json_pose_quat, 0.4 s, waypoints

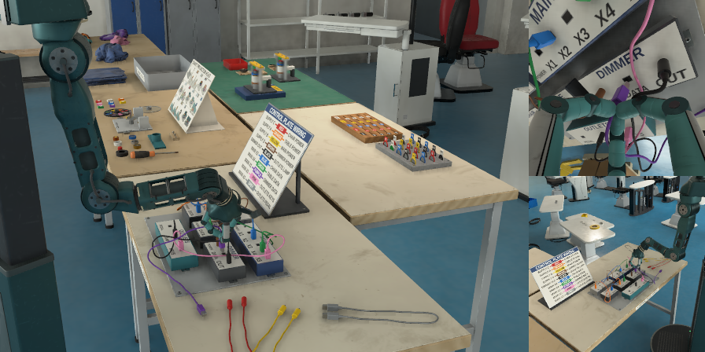R 427 -112 917, 11 29 -95, -99 0 -12, 0, tips 0 -10 137, 7 4 136, -7 4 138. Base. Camera -599 -1331 1744, 65 66 -37, 71 -70 0
{"arm": {"position": [0.427, -0.112, 0.917], "rotation": [0.144, -0.703, 0.694, 0.062], "gripper": 0.000, "thumb": [0.000, -0.010, 0.137], "index": [0.007, 0.004, 0.136], "middle": [-0.007, 0.004, 0.138]}, "base": [0.000, 0.000, 0.000]}

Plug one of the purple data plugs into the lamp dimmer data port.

{"arm": {"position": [0.392, -0.134, 0.916], "rotation": [0.142, -0.686, 0.711, 0.057], "thumb": [0.000, -0.005, 0.133], "index": [0.003, 0.002, 0.132], "middle": [0.003, -0.002, 0.131]}, "base": [0.027, 0.001, 0.059]}
